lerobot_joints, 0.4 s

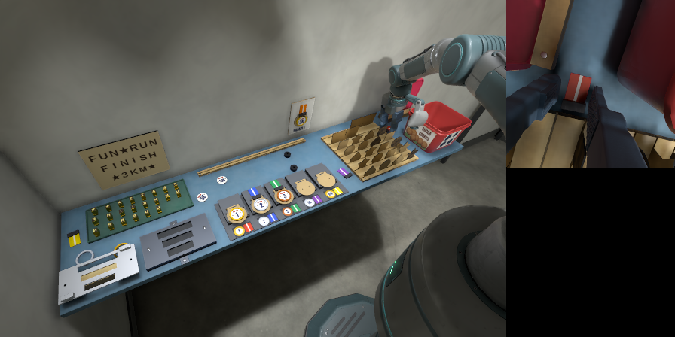R joints 49 83 44 -16 51 -114, 472 -600 20, -14 -17 -97, -96 26 9, 38. Torso joints 211. Base. Camera 195 440 733, 51 -46 -73, -67 -74 0
{"j1.pos": 49.4, "j2.pos": 83.5, "j3.pos": 43.9, "j4.pos": -16.5, "j5.pos": 51.1, "j6.pos": -114.5, "grip.pos": 42, "t1.pos": 210.6, "forward.pos": 0.0, "left.pos": 0.0, "turn_left.pos": 0.0}

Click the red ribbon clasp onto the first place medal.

{"j1.pos": 49.5, "j2.pos": 83.9, "j3.pos": 43.6, "j4.pos": -16.5, "j5.pos": 50.9, "j6.pos": -114.4, "grip.pos": 42, "t1.pos": 210.7, "forward.pos": 0.0, "left.pos": 0.0, "turn_left.pos": 0.0}
